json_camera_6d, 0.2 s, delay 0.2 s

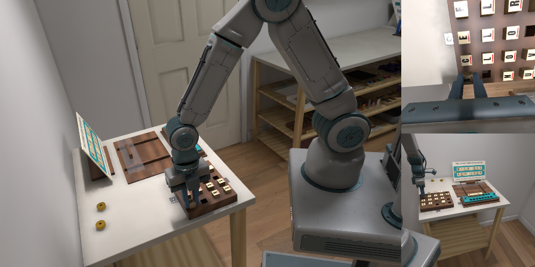R -26 190 802, 8 86 51, 91 -27 31, 18. Base. Camera 615, -8 -86 -51
{"arm": {"position": [-0.026, 0.190, 0.802], "rotation": [-0.407, -0.436, 0.803, 0.910, -0.274, 0.312], "gripper": 0.018}, "base": [0.000, 0.000, 0.000]}

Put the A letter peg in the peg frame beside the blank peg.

{"arm": {"position": [-0.032, 0.141, 0.785], "rotation": [-0.407, -0.436, 0.803, 0.910, -0.274, 0.313], "gripper": 0.000}, "base": [0.000, 0.000, 0.000]}
